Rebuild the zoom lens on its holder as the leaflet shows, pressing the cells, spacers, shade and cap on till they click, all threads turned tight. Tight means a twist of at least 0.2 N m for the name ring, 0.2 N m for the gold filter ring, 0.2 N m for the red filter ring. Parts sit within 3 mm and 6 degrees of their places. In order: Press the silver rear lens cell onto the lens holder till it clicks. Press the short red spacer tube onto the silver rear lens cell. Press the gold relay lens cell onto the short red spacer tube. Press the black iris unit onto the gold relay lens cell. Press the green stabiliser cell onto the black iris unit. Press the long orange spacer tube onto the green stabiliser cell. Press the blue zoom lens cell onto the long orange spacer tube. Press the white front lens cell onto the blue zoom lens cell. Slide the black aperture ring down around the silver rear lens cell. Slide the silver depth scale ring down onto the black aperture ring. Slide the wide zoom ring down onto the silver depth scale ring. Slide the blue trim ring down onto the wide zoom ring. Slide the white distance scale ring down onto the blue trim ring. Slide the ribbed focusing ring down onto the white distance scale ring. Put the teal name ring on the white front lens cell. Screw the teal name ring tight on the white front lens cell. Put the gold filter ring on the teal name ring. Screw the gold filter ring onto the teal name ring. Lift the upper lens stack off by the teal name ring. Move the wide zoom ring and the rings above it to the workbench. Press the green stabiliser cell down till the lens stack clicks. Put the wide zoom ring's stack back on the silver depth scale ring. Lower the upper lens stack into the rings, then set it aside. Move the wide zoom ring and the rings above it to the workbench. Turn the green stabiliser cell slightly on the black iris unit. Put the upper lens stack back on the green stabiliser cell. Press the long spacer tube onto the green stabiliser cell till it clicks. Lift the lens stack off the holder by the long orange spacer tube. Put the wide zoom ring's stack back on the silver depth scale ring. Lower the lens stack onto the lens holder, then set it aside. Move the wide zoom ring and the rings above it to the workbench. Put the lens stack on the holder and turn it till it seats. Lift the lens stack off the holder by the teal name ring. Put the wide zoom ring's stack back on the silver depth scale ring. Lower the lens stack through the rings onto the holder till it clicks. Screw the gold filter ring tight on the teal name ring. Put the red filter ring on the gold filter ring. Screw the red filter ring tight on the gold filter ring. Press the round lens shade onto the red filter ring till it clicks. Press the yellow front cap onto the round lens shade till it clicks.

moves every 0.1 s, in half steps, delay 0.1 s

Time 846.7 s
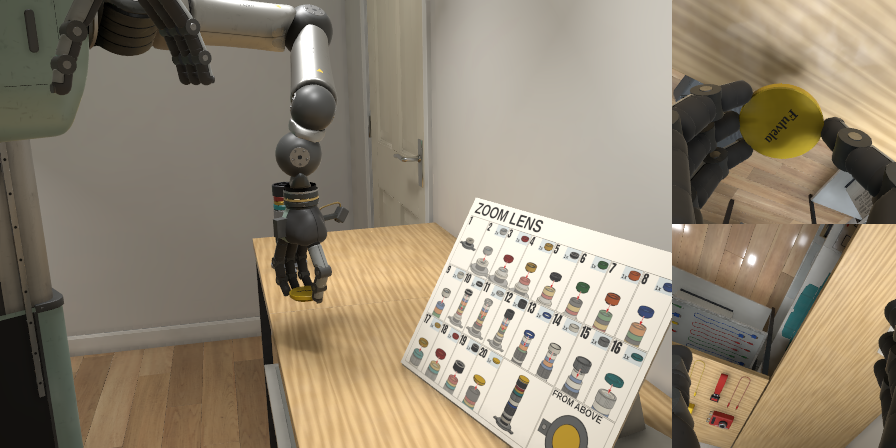C514 R446503438500600500577500564126t500425645i523574647m500574647r477574647e369422435 L481598540501600500557500418054t500534644i523470646m500463647r477471646e483490600

L474460615e432402576
L473462613e426406563
L475462613e420406552
L476460615
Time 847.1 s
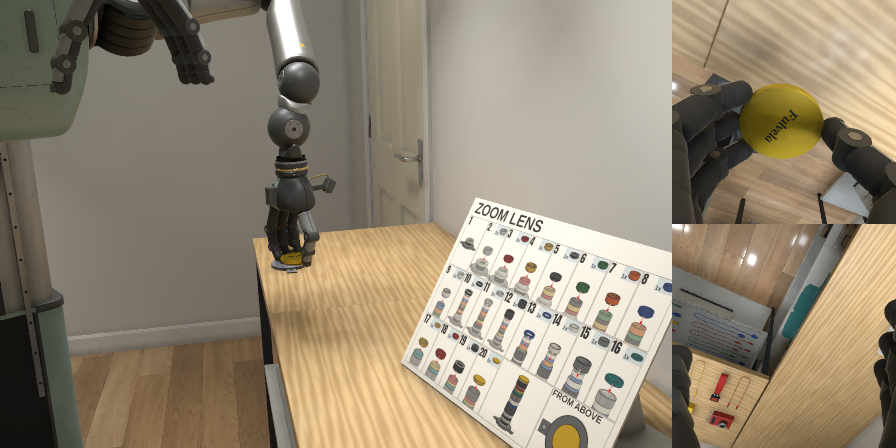C514 R446502438501600500577500564126t500425645i523574647m500574647r477574647e369422435 L476589565501600500557500418054t500534644i523470646m500463647r477471646e469468617

L475462613
L474460615
L475462613e412430517
L476462615500498500500e414440510
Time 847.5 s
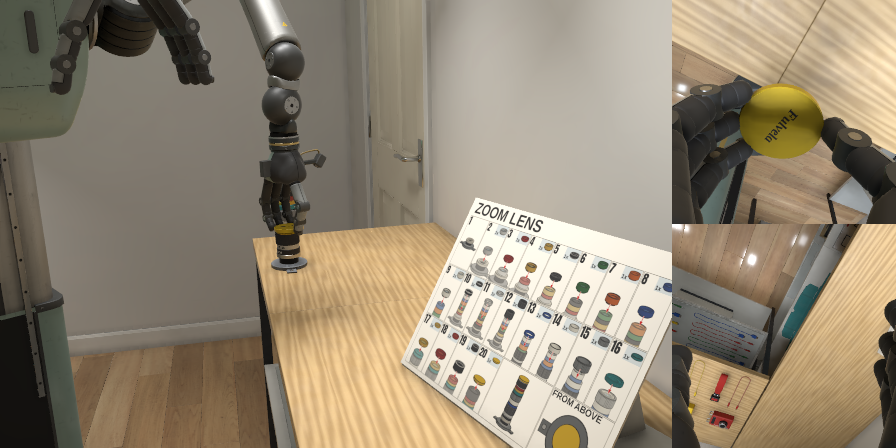C514 R446502438500600500577500564126t500425645i523574647m500574647r477574647e369422435 L471581591500600500557500418054t500534644i523470646m500463647r477471646e449448624

L475462613e420448502
L473462613
L474462615e448454488
L474462617e488446468
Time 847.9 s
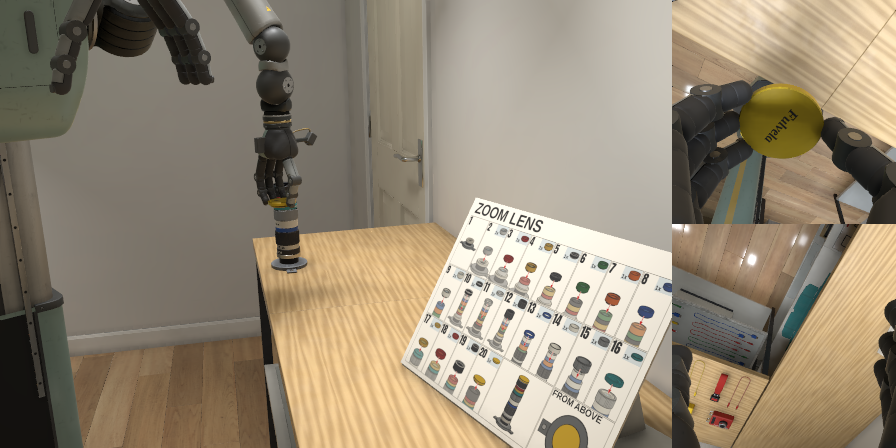C514 R446502438501600500577500564126t500425645i523574647m500574647r477574647e369423436 L466573616500600500558500418054t500534644i523470646m500463647r477471646e431436625

L476462617e527446450
L476462615e548458450
L477468612500500498500e549482466
L476474606e547502481
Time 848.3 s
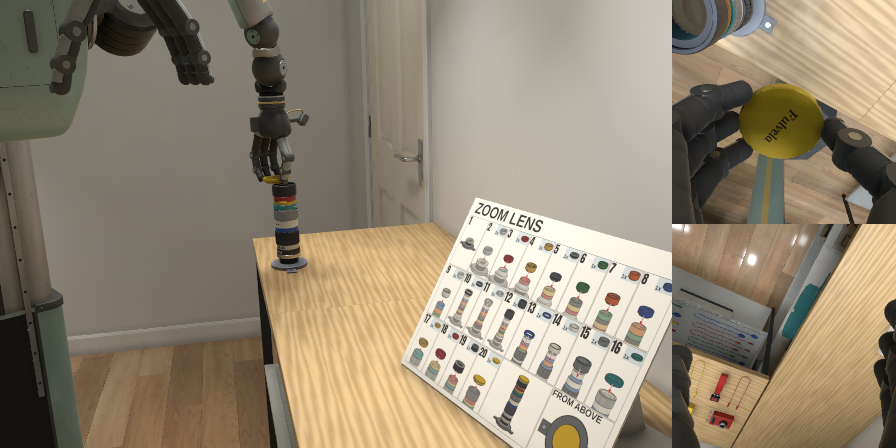C514 R446503438501600500577500564126t500425645i523574647m500574647r477574647e369423435 L461565641500600500558500418054t500534644i523470646m500463647r477471646e434425616

L478482589e528512497
L482488564
L488492536
L494496510502500500500
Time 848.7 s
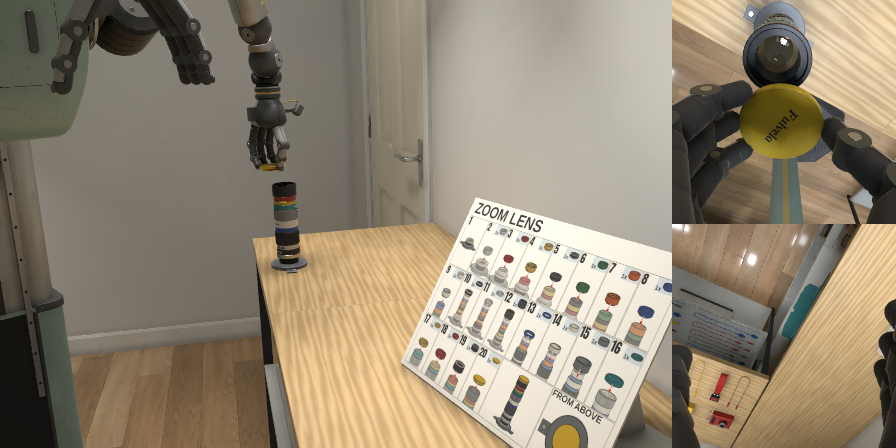C514 R446502438501600500577500564126t500425645i523574647m500574647r477574647e369422435 L458562659500600500558499418054t500534644i523470646m500463647r477471646e439426615

hold
hold
hold
hold
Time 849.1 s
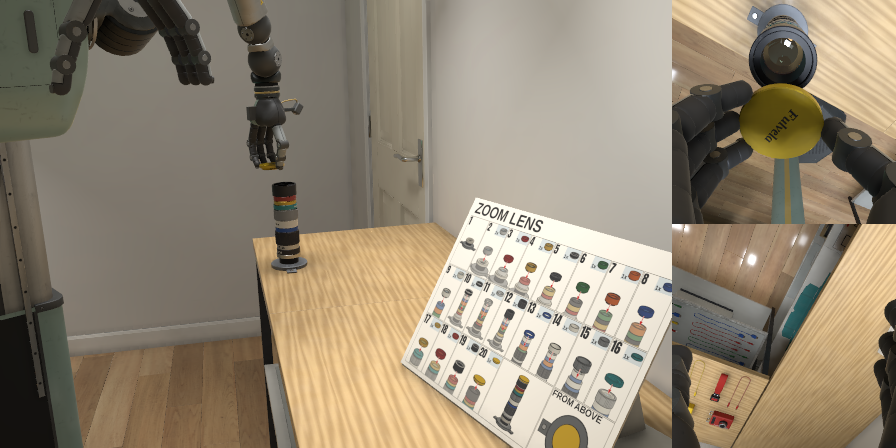C514 R446503438501600500577500564126t500425645i523574647m500574647r477574647e369423435 L458562658500600500558500418054t500534644i523470646m500463647r477471646e439426615

L497500503
hold
hold
hold
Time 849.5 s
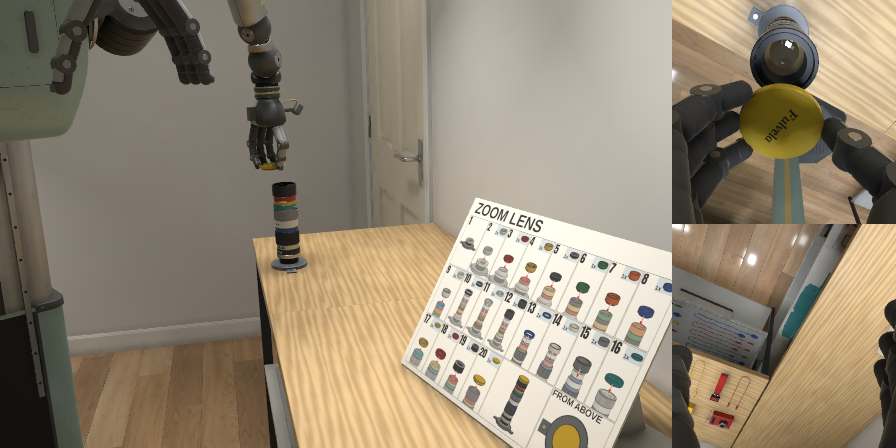C514 R446502438501600500577500564126t500425645i523574647m500574647r477574647e369423435 L458562659500600500558500418054t500534644i523470646m500463647r477471646e439426615

L510504508503500503500
L520512516505500505500
L525520517
L521526518
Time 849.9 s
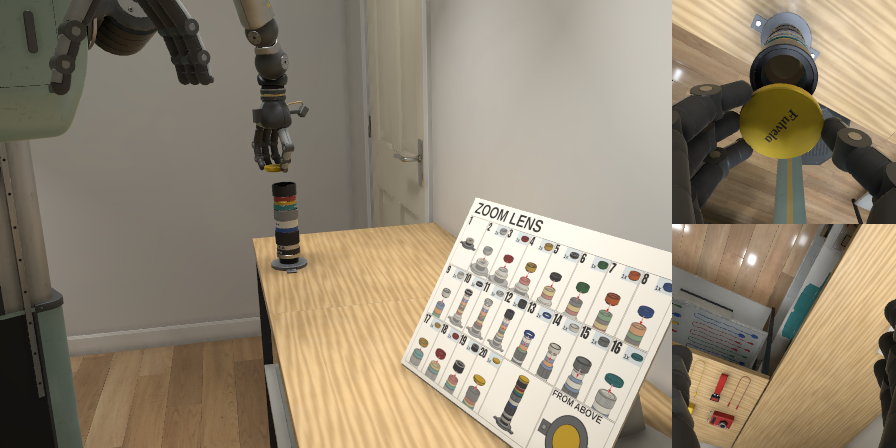C514 R446503438501600500577500564126t500425645i523574647m500574647r477574647e369423435 L461564661498600502558503418054t500534644i523470646m500463647r477471646e442428615

L511528512
L501524506
L499518502
L498514499
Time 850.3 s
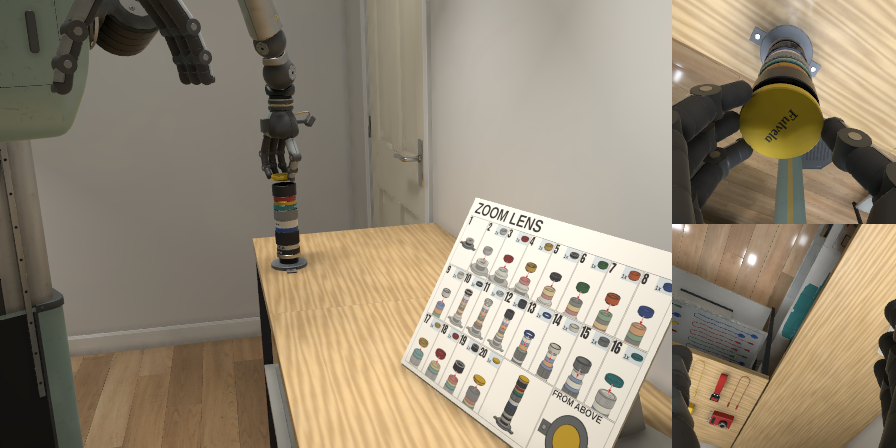C514 R446502438501600500577500564126t500425645i523574647m500574647r477574647e369422435 L464570663498600502558503418054t500534644i523470646m500463647r477471646e445434618

L498510499
L496508501
L496506501
L496506501
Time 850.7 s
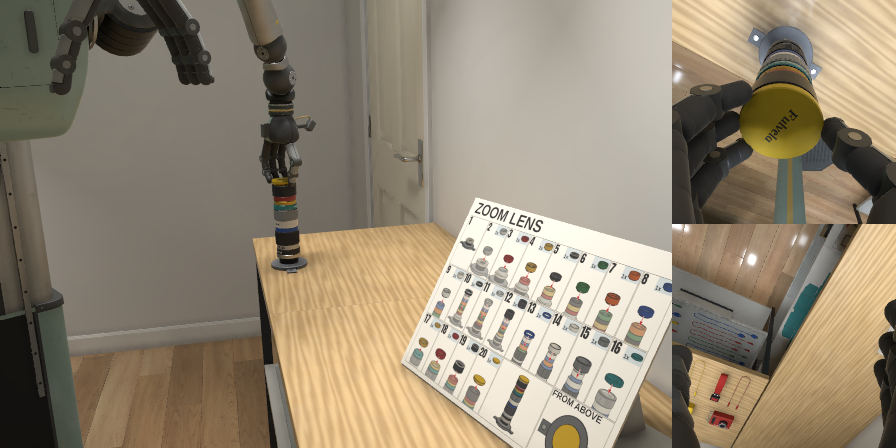C514 R446503438501600500577500564126t500425645i523574647m500574647r477574647e369423435 L464573663498600503558503418054t500534644i523470646m500463647r477471646e446436619

hold
Lt500489498m500513498r500504499
hold
hold
Lt500492499i500503499m500510499r500503499
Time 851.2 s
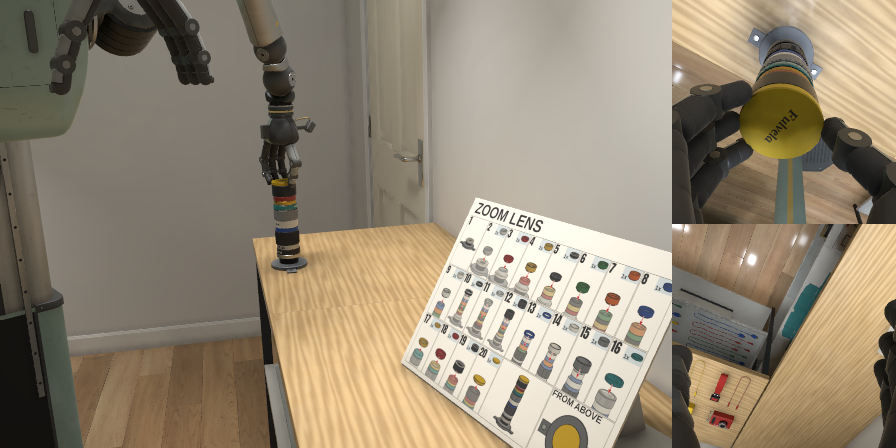C514 R446503438501600500577500564126t500425645i523574647m500574647r477574647e369423435 L464573663498600503558503418054t500534644i523470646m500463647r477471646e446437620

Lt500497500i500501500m500503500r500501500
Lt500501500i500499500m500499500r500499500
hold
Li500499500m500499500r500499500
Lt500501500i500498500m500499500r500498500
Lt500503500i500496500m500497500r500496500
Lt500504500m500496500
Lt500503500i500497500m500497500r500497500
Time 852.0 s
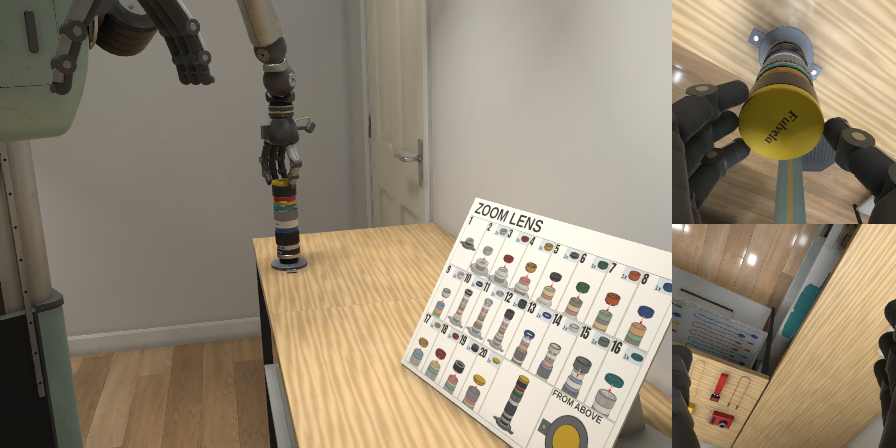C514 R446503438500600500577500564126t500425645i523574647m500574647r477574647e369423435 L464573663498600503558503418060t500537645i523467646m500460647r477468646e446437620

Lt500501500i500496500m500499500r500495500
L498496500m500502499
L498488500
L496480501498500499500t500498500i500501500r500501500
L494478501i500501500m500503500
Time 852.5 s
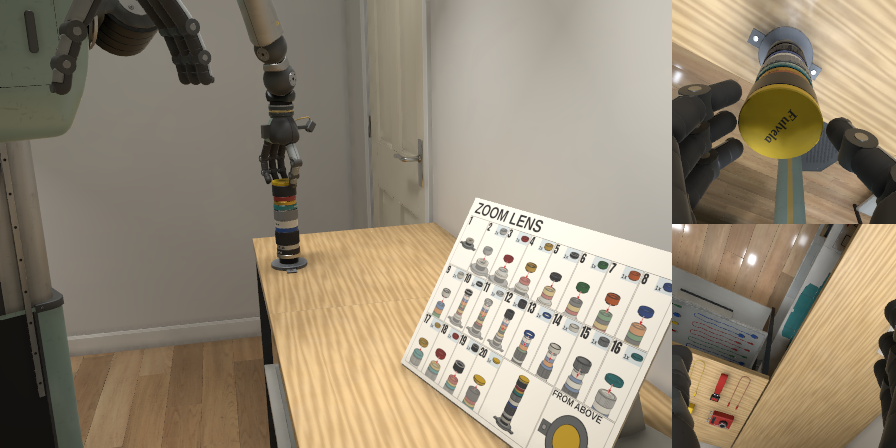C514 R446503438501600500577500564126t500425645i523574647m500574647r477574647e369423435 L464572663498600503558503418062t500539645i523463646m500460646r477463646e446436619

L495482503498500499500m500501500r500501500
Lt500494499i500503500m500503500r500502500
L496496501t500499500i500501500r500500501
Lm500503500
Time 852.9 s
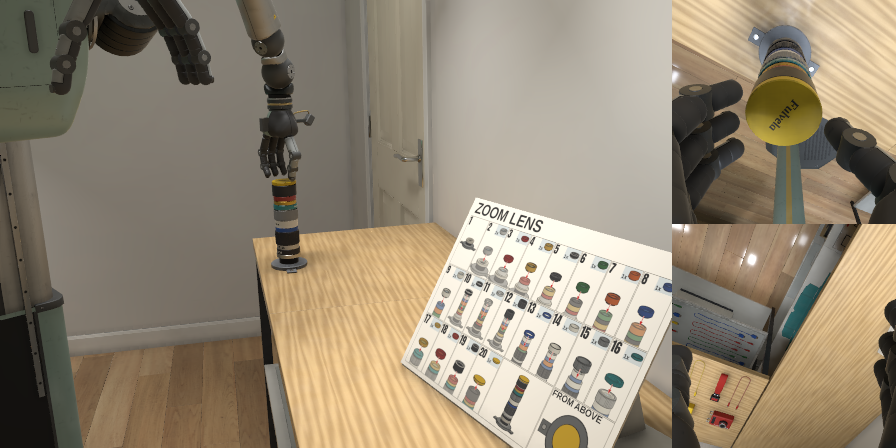C514 R446503438501600500577500564126t500425645i523574647m500574647r477574647e369423435 L464569663499600501558501418058t500537645i523464646m500462646r477464646e444434619

Lt500498500i500502500r500503500
Lt500496501i500505501m500505501r500505500
Li500505500
Lt500496500i500505500m500505500r500505500
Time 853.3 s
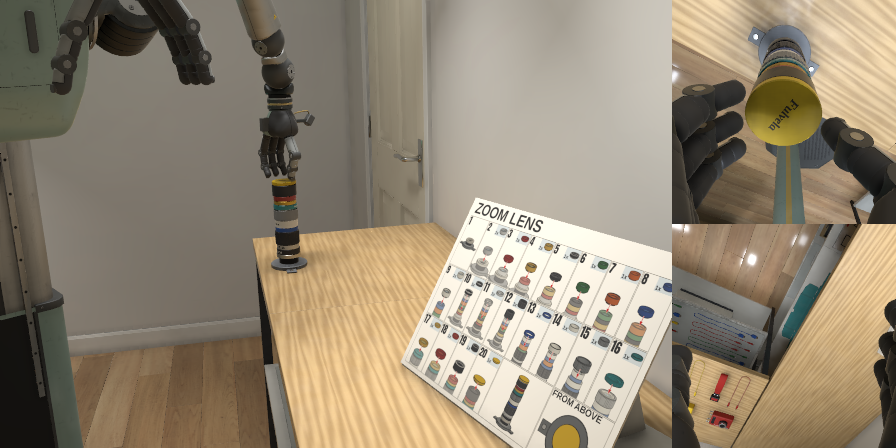C514 R446503438500600500577500564126t500425645i523574647m500574647r477574647e369423435 L464569663499600501558501418052t500535645i523467647m500465646r477466647e444434619

Lt500495500i500505500m500505500r500505500
Lt500495500i500505500m500506500r500505500
Lt500495500i500505500m500505500r500505500
Lt500495500i500505500m500505500r500505500
